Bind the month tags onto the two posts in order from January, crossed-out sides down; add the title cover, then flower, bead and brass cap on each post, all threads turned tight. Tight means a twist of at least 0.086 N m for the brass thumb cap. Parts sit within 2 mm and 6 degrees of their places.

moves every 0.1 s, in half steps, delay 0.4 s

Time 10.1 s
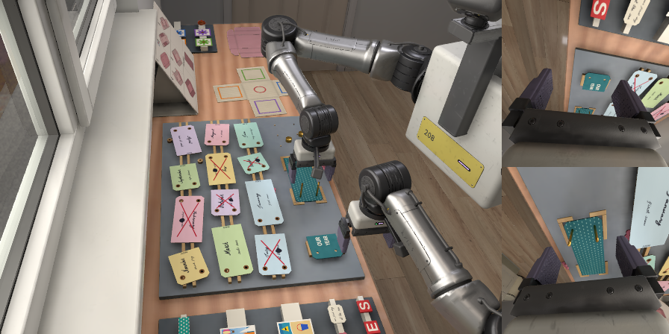C542 R546704469500600500401500488088e525642546 L568691403500600500401500487094e604663332

R487500516 L494504521e482488510
R467498544e521492553 L485510550e457478529
R446494572 L474514580e434468549
R433492588 L470518597e424474565
R430494591 L469520603e423494579
R432496590 L470520604e428506585
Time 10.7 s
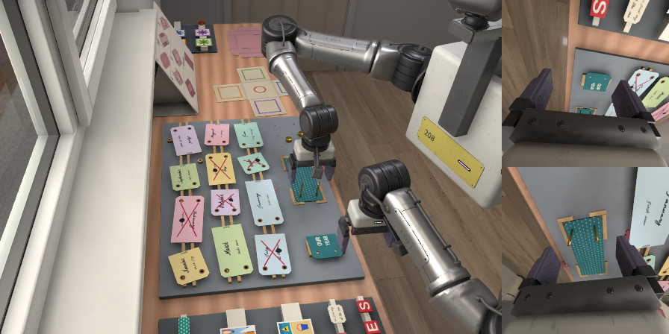C542 R545704470500600500401500488088e527641551 L567692406500600500401500488094e600661335

R432496590 L468520604e435514590
R430494591 L468518604501500502500e441514595
R430494591 L468518604e448512597
R430494591 L468520604
R430496591 L471520598
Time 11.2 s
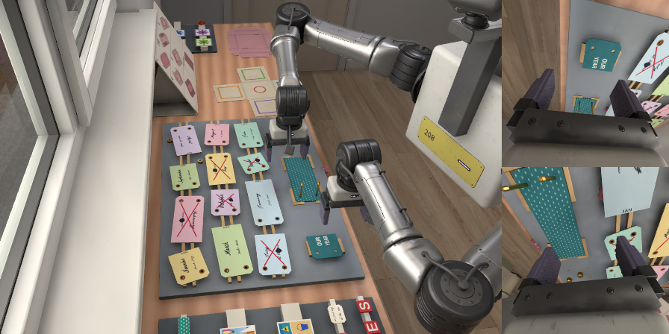C542 R529703491500600499401500488088e538641571 L560696428501600500401501488088e584659351

R429494589 L472516590
R432494587 L477514572
R435494581 L483510551
R448496568 L490506532
R462498548 L494502518
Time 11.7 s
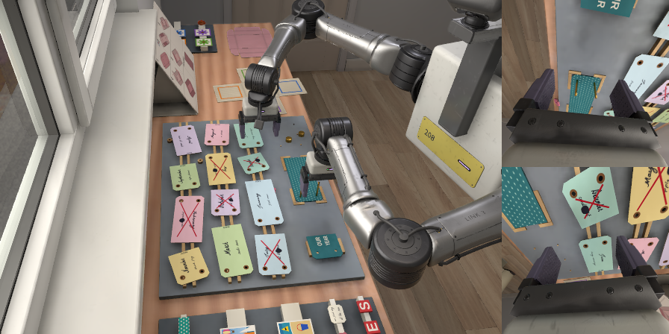C542 R511701515501600499401500488088e551643585 L551701455500600500401500488088e571662376

R475500529 L497502508
R486500517 L498502504
R491500511
hold
R498500501
